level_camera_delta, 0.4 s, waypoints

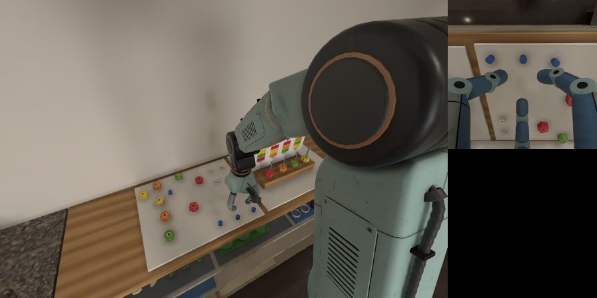R 51 548 386, 1 100 0, -100 1 6, 45, tips 0 -31 146, 27 15 146, -27 15 146. Base. Head -27 39. Camera 662, 0 63 77, 100 0 0

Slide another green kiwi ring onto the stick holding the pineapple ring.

R372519438499500501501t500500500i501500500m500500500 B500500500
